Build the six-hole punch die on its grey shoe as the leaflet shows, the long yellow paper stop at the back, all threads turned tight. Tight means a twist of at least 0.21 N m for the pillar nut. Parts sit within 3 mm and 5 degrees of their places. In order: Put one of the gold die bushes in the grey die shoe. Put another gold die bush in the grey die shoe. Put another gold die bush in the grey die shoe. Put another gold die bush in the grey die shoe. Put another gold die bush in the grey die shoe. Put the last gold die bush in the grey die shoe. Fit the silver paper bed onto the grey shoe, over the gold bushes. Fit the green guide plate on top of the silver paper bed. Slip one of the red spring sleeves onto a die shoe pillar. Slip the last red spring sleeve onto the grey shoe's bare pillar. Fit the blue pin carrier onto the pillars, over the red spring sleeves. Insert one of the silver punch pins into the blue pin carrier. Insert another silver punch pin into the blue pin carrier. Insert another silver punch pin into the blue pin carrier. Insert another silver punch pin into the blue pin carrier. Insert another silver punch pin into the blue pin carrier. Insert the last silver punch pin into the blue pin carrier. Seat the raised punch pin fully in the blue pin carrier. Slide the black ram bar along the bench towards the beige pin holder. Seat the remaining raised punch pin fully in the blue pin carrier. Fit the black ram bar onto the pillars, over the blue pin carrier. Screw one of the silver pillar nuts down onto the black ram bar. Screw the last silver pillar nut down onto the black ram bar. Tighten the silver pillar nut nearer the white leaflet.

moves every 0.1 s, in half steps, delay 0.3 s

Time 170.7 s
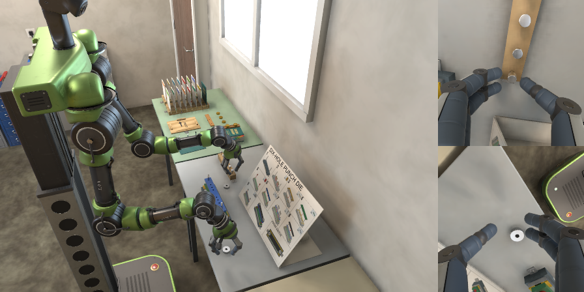C536 R502766453500600500403500522038t500472645i512527646m488527646e399725458 L512769577500600500591500541023t500520645i512480646m488480646e410718564

Lt500498501i500504499m500498500
hold
Lt500498501i500504499m500498500
Li500504499m500498500
Lt500497500m500498500
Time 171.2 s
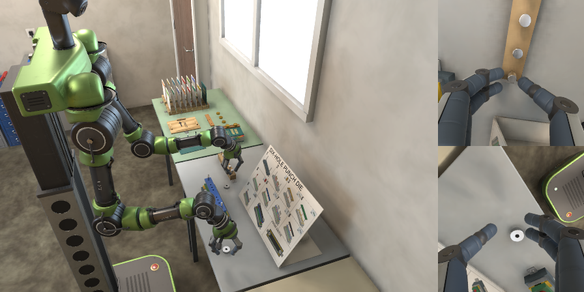C536 R502766453500600500403500522038t500472645i512527646m488527646e399725458 L512769577500600500591500541019t500518646i512483646m488481647e410718564

Lt500497500i500503499
Lt500497500i500503499m500498500
Lt500496499i500503499m500498500
Li500503499m500498500
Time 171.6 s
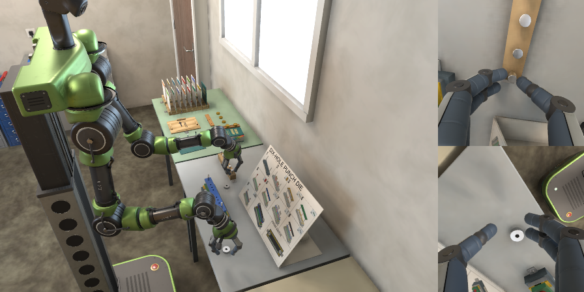C536 R502766453500600500403500522038t500472645i512527646m488527646e399725458 L512769577500600500591500541016t500516646i512487645m488478647e410718564

Lt500496499m500498500
Lt500496499i500503499m500498500
Lt500496499m500498500
Lt500496499m500497500
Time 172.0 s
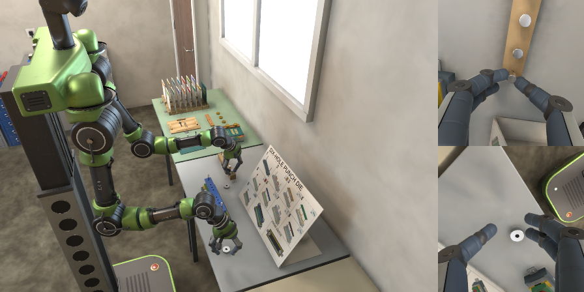C536 R502766453500600500403500522038t500472645i512527646m488527646e399725458 L512769577500600500591500541013t500513646i512489644m488476647e410718564

Lt500496498
L498496501t500496498m500497500
L498480501
L498458501
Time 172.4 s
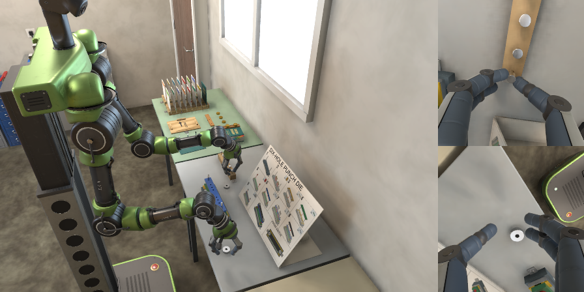C536 R502766453500600500403500522038t500472645i512527646m488527646e399725458 L512769577500600500591500541013t500511646i512488645m488473647e410718564

L497440499500498500500
L494430494500496500500
L484426482500490500500
L471426464500484500500
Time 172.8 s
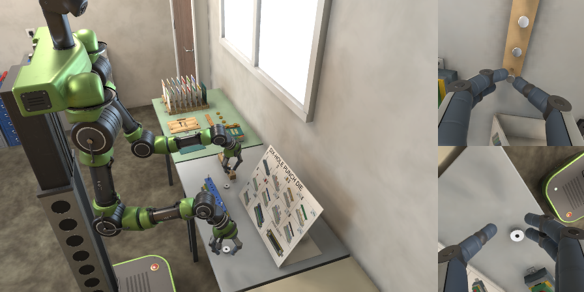C536 R502766453500600500403500522038t500472645i512527646m488527646e399725458 L512766577500600500591500541014t500510645i512488645m488472647e410718564

L453432440500480500500
L437438421500476500500
L425448405500472500500
L421460399498472501500
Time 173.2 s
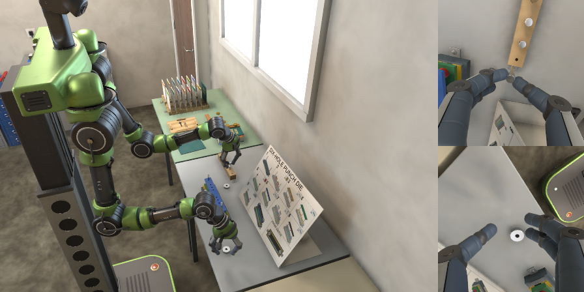C536 R502766453500600500403500522038t500472645i512527646m488527646e399725458 L510754573501600500589499546014t500510645i512488645m488471647e410718563

L420476397499472503500
L423490402499474503500
L435504418500476500500
L449516437500480500500
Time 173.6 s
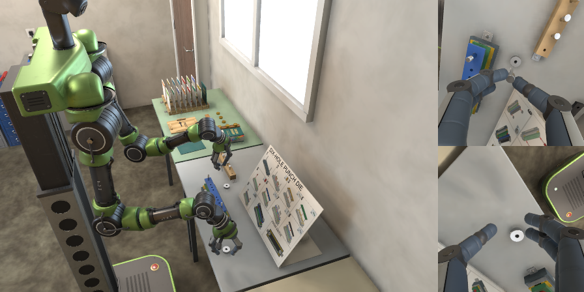C536 R502766453500600500403500522038t500472645i512527646m488527646e399725458 L498746558501600500581499558014t500510645i512488645m488471647e404720559

L467528462
L480532479498492501500
L490526492
hold
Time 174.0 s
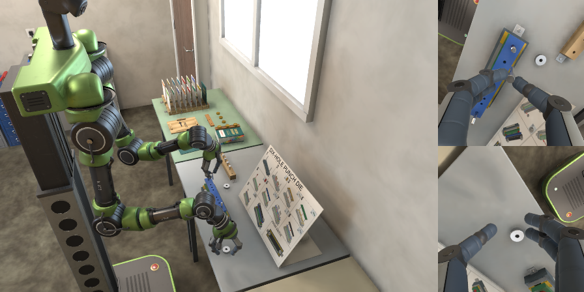C536 R502766453500600500403500522038t500472645i512527646m488527646e399725458 L488747546501600501573499568014t500510645i512488645m488471647e398722556

hold
hold
hold
L498502501503500505500
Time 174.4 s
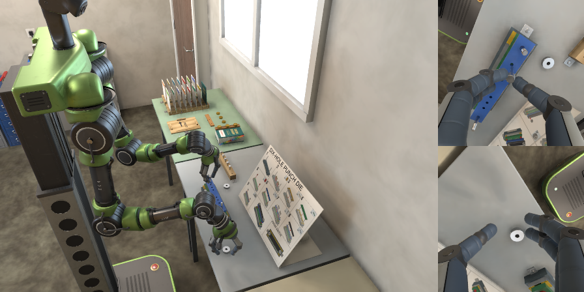C536 R502766453500600500403500522038t500472645i512527646m488527646e399725458 L487751544500600500571500570014t500510645i512488645m488471647e396722556

L498506504504500510500
L499506503504500510500
L499506503
L498506501
hold
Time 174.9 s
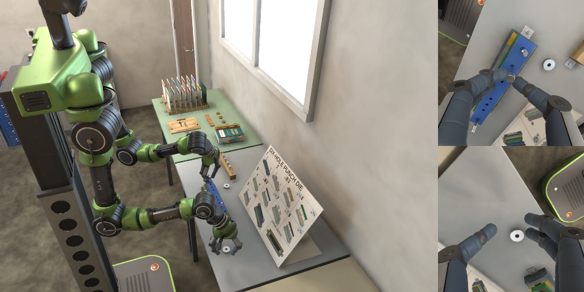C536 R502766453500600500403500522038t500472645i512527646m488527646e399725458 L487751544497600501571501570014t500510645i512488645m488471647e397722555

L497506499
L497506499
hold
L498502501
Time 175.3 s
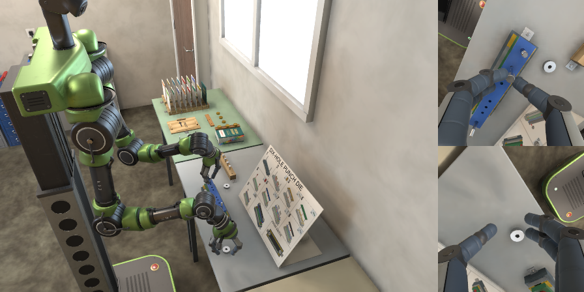C536 R502766453500600500403500522038t500472645i512527646m488527646e399725458 L487753544495600502571502570014t500510645i512488645m488471647e398722555

hold
hold
L498496501
L498494501
L497488499
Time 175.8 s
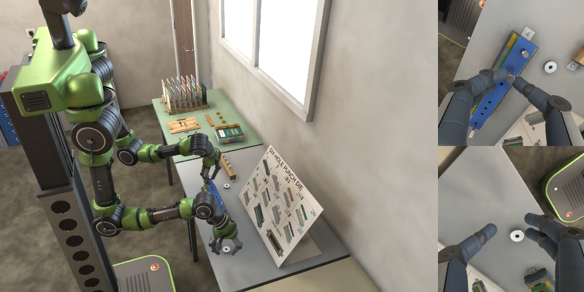C536 R502766453500600500403500522038t500472645i512527646m488527646e399725458 L487753544495600502571502570014t500510645i512488645m488471647e398722555

L496486500
L497486499
L498492501
hold
hold
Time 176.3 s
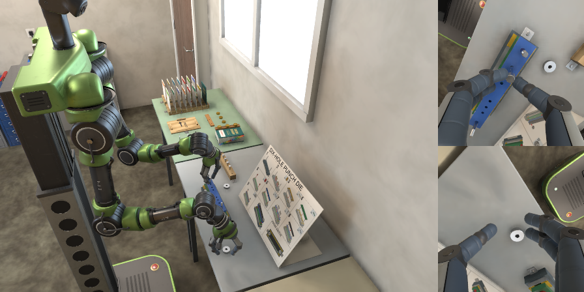C536 R502766453500600500403500522038t500472645i512527646m488527646e399725458 L487752544495600502571502570014t500510645i512488645m488471647e398722555

L499502503497500502500
L499504503496500505500
L499506503496500505500
L498506501
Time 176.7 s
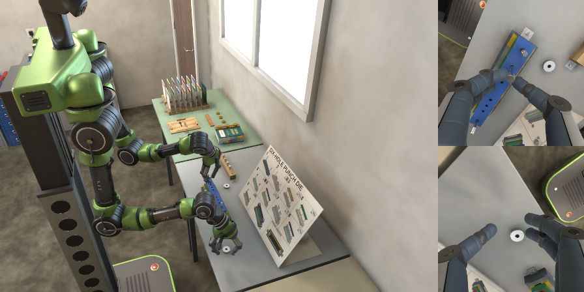C536 R502766453500600500403500522038t500472645i512527646m488527646e399725458 L487751544495600502571502570014t500510645i512488645m488471647e398722555

L498506501498500501500
L498504501
L498506501
L498506501
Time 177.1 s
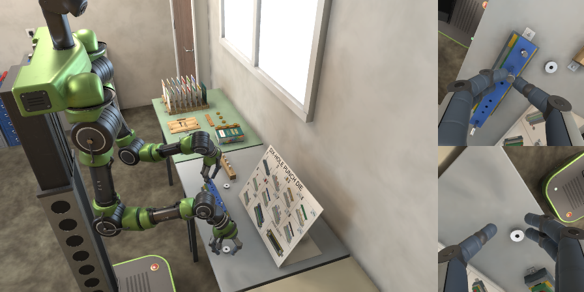C536 R502766453500600500403500522038t500472645i512527646m488527646e399725458 L487753544493600500571505570014t500510645i512488645m488471647e399722555

hold
hold
hold
hold
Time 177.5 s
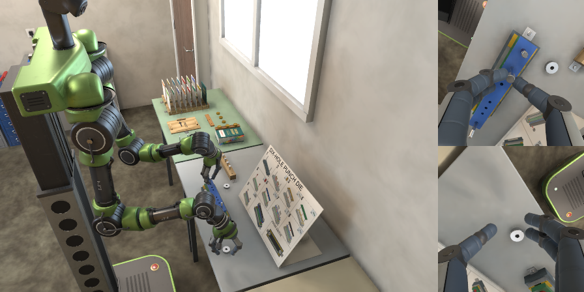C536 R502766453500600500403500522038t500472645i512527646m488527646e399725458 L487754544493600500571505570014t500510645i512488645m488471647e399722555

L498506501
L498512501
L498522501
L497526499
L496528500
L496524500
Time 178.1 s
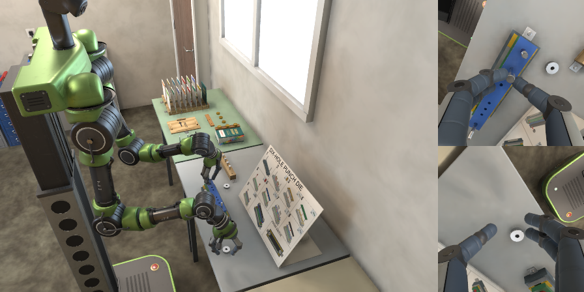C536 R502766453500600500403500522038t500472645i512527646m488527646e399725458 L487755544493600500571505570014t500510645i512488645m488471647e399722555

L498518501
L498514501
hold
hold
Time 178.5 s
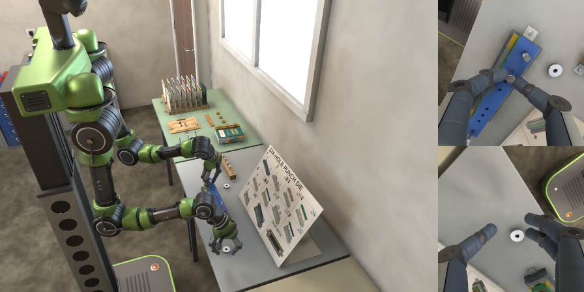C536 R502766453500600500403500522038t500472645i512527646m488527646e399725458 L487759544493600500571505570014t500510645i512488645m488471647e398722556

hold
hold
L498500501t500500501i500502499m500499500
L498502501t500501500i500501500m500501500
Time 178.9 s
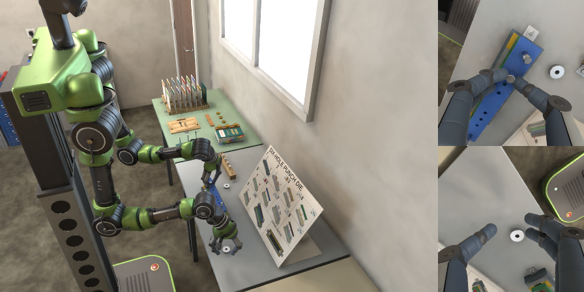C536 R502766453500600500403500522038t500472645i512527646m488527646e399725458 L487761544493600500571505570014t500510645i512488645m488471647e397722556

Lt500502500i500499500m500498500
L498498501t500503500i500497500m500497500
L498480501t500504500i500496500m500495500
L499456503500502500500t500514500i500491500m500492500
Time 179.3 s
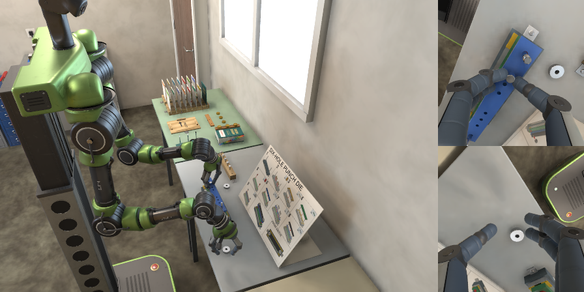C536 R502766453500600500403500522038t500472645i512527646m488527646e399725458 L487761544493600500571505570015t500511645i512487645m488471647e397722556

L506440513499506498500t500516500i500489501m500494500
L511438529499512498500t500513500m500498500
L527448554500516496500t500506500i500494501m500502500
L541462581500520496500m500505500
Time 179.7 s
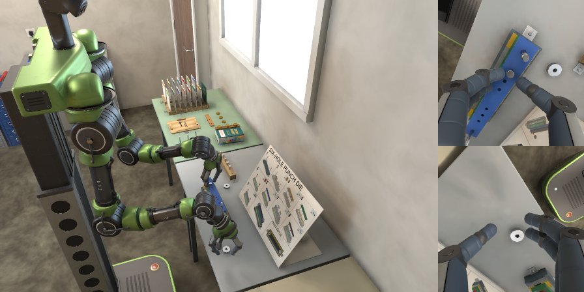C536 R502766453500600500403500522038t500472645i512527646m488527646e399725458 L487757545493600500572505570028t500519645i512481645m488466647e398722556

L554482606500522496500m500507500
L561502617500524496500m500507500
L563522624499526494500
L562536622500526493500
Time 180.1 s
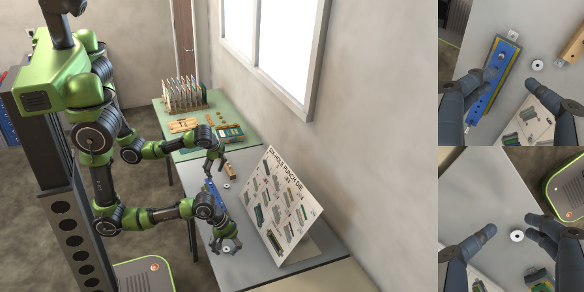C536 R502766453500600500403500522038t500472645i512527646m488527646e399725458 L492749553495600500578504563040t500528645i512474646m488467647e401721557

L556550613500526493500
L550560599500524493500
L535560572500520493500
L521556546501514494500
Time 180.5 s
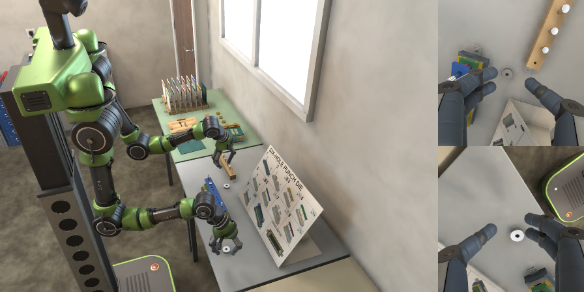C536 R502766453500600500403500522038t500472645i512527646m488527646e399725458 L503753573497600500586503551038t500528645i512474646m488472647e406720562

L510536524
L504520510501504497500
hold
hold
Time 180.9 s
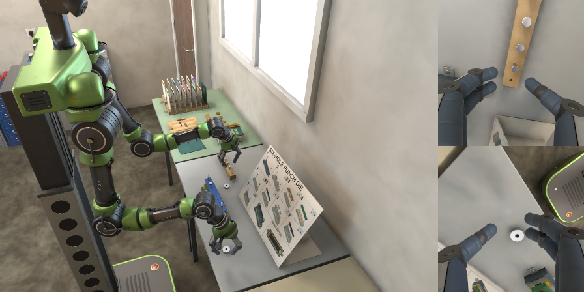C536 R502766453500600500403500522038t500472645i512527646m488527646e399725458 L509762584499600500591501542038t500528645i512474646m488472647e408719566

hold
hold
L499508498t500496500i500504500m500506499
L499516498
L499522498t500496500m500505500
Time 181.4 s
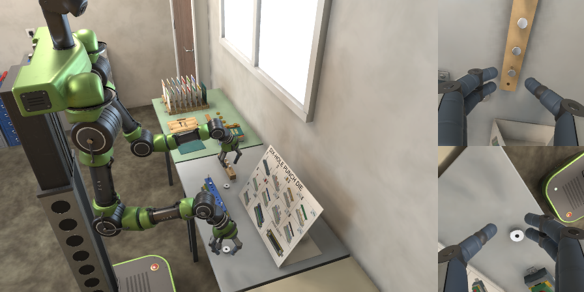C536 R502766453500600500403500522038t500472645i512527646m488527646e399725458 L510764585500600500591500541038t500528645i512474646m488472647e408719567

L497520499t500496500i500504500m500504500
L497516499t500499500i500500501m500499500
L497512499t500496499i500503499m500502499
L498508501t500498500i500502500m500502500
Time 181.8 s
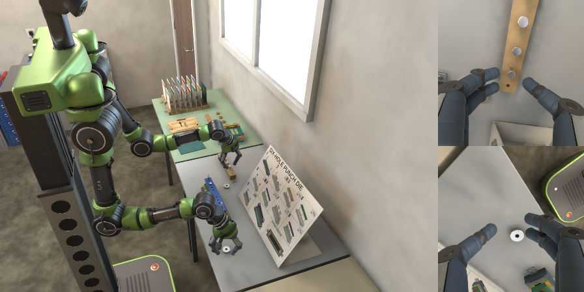C536 R502766453500600500403500522038t500472645i512527646m488527646e399725458 L510766585500600500591500541030t500524645i512477646m488477646e408719567

Lm500502500
Lt500497500i500502500m500503500
Lt500499500i500501500m500501500
Lt500498500i500502500m500501500
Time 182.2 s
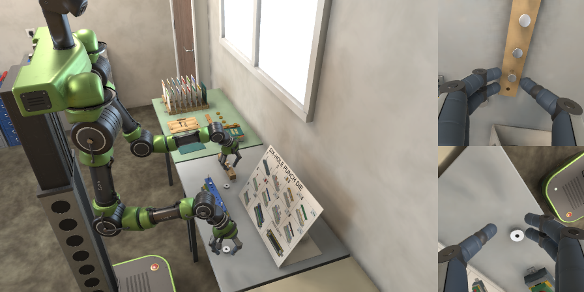C536 R502766453500600500403500522038t500472645i512527646m488527646e399725458 L510769585500600500591500541025t500521645i512479646m488479646e408719567

Lt500501501i500500501
Lt500498501i500504499m500497500
Li500504499
hold
Lt500498501i500504499m500497501
Lt500498500m500497500
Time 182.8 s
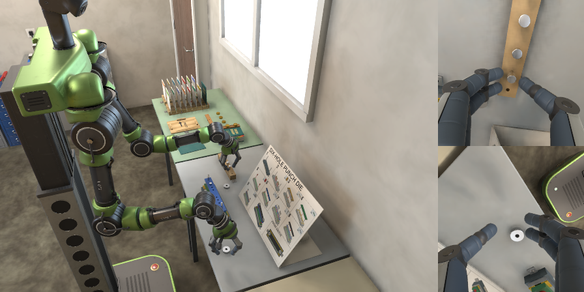C536 R502766453500600500403500522038t500472645i512527646m488527646e399725458 L510769585500600500591500541020t500519646i512482646m488480646e408719567

Lt500498500i500503499m500497500
Lt500497499i500503499
Li500503499m500497500
Lt500497500m500497501
Lt500497500i500503499m500497500
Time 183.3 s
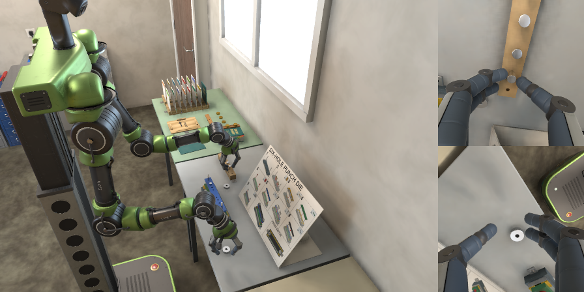C536 R502766453500600500403500522038t500472645i512527646m488527646e399725458 L510769585500600500591500541017t500516646i512487645m488476646e408719567

Lm500497500
Lt500497500i500502500
Lt500497499i500502500m500497500
Lt500496499m500497500
